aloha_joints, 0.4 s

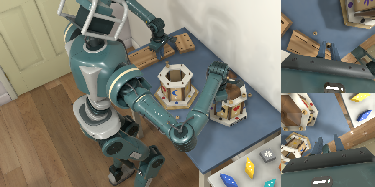R joints 108 89 -94 118 -84 101 -126, 340 -412 242, 0 0 -100, -42 -91 0, 36. L joints 99 33 -113 111 -89 71 7, 404 115 112, 0 1 -100, -93 -36 0, 17. Torso joints 407. Base. Camera -323 -1111 1413, 28 61 -74, 84 -53 -12
[1.735, 0.582, -1.969, 1.944, -1.556, 1.241, 0.129, 0.15, 1.879, 1.553, -1.649, 2.057, -1.459, 1.770, -2.196, 0.33, 0.407, 0.000, 0.000, 0.000]

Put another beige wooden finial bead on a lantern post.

[1.800, 0.371, -1.852, 1.799, -1.401, 1.334, 0.174, 0.07, 1.883, 1.552, -1.645, 2.055, -1.455, 1.777, -2.196, 0.33, 0.405, 0.000, 0.000, 0.000]
